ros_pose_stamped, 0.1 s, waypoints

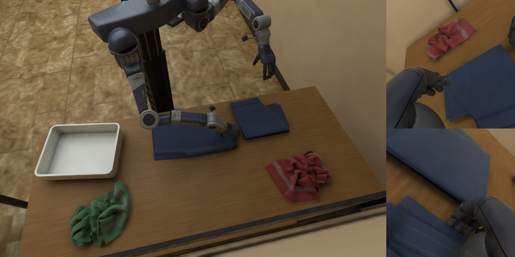R 539 45 22, 0 0 -100, 50 87 0, 58, tips 15 11 124, 21 84 125, 4 83 125, -12 84 122, -28 86 109. L 449 346 262, 0 0 -100, -94 34 0, 96, tips 15 12 123, 21 -106 124, 4 -106 125, -13 -107 122, -28 -104 102. Base. Camera 844 -479 1079, -39 33 -86, 66 75 -1
right_pose: {position: {x: 0.5388, y: 0.0453, z: 0.0224}, orientation: {x: -0.259, y: -0.966, z: 0.000, w: 0.000}}
right_gripper: {position: 0.0578}
right_thumb: {thumb_x: 0.0146, thumb_y: 0.0107, thumb_z: 0.1239}
right_index: {index_x: 0.0209, index_y: 0.0837, index_z: 0.1255}
right_middle: {middle_x: 0.0043, middle_y: 0.0833, middle_z: 0.1250}
right_ring: {ring_x: -0.0123, ring_y: 0.0838, ring_z: 0.1219}
right_little: {little_x: -0.0276, little_y: 0.0862, little_z: 0.1091}
left_pose: {position: {x: 0.4490, y: 0.3459, z: 0.2622}, orientation: {x: 0.574, y: -0.819, z: 0.000, w: 0.002}}
left_gripper: {position: 0.0960}
left_thumb: {thumb_x: 0.0149, thumb_y: 0.0122, thumb_z: 0.1229}
left_index: {index_x: 0.0212, index_y: -0.1060, index_z: 0.1240}
left_middle: {middle_x: 0.0037, middle_y: -0.1063, middle_z: 0.1250}
left_ring: {ring_x: -0.0128, ring_y: -0.1068, ring_z: 0.1216}
left_little: {little_x: -0.0282, little_y: -0.1042, little_z: 0.1023}
base: {forward: 0.0000, left: 0.0000, turn_left: 0.000}

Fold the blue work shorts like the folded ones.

right_pose: {position: {x: 0.5382, y: 0.0459, z: 0.0200}, orientation: {x: -0.259, y: -0.966, z: 0.000, w: 0.000}}
right_thumb: {thumb_x: 0.0145, thumb_y: 0.0104, thumb_z: 0.1239}
right_index: {index_x: 0.0208, index_y: 0.0841, index_z: 0.1257}
right_middle: {middle_x: 0.0043, middle_y: 0.0834, middle_z: 0.1250}
right_ring: {ring_x: -0.0123, ring_y: 0.0837, ring_z: 0.1219}
right_little: {little_x: -0.0275, little_y: 0.0866, little_z: 0.1091}
left_pose: {position: {x: 0.4491, y: 0.3461, z: 0.2620}, orientation: {x: 0.574, y: -0.819, z: 0.000, w: 0.002}}
left_gripper: {position: 0.0957}
left_thumb: {thumb_x: 0.0150, thumb_y: 0.0123, thumb_z: 0.1229}
left_index: {index_x: 0.0211, index_y: -0.1054, index_z: 0.1238}
left_middle: {middle_x: 0.0038, middle_y: -0.1064, middle_z: 0.1246}
left_little: {little_x: -0.0285, little_y: -0.1046, little_z: 0.1024}
base: {forward: 0.0005, left: -0.0005, turn_left: 0.001}
